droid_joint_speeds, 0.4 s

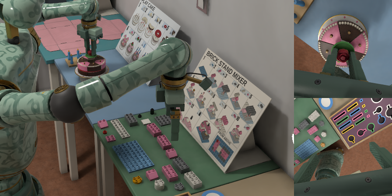R joints 134 41 -101 61 -127 138 148, 603 -356 339, 0 0 -100, 0 -100 0, 110. L joints 128 107 -105 115 130 -123 -80, 342 537 136, 0 -1 -100, 77 -64 0, 25. Torso joints 196. Base. Camera 461 -1454 1081, 6 86 -51, 100 -6 1

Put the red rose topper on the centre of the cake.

[0.00, 0.00, 0.00, 0.00, 0.00, 0.00, 0.00, 0.00, 0.00, 0.01, -0.06, 0.00, -0.08, 0.09, -0.05, 0.82, 0.000, 0.000, 0.000, 0.000]
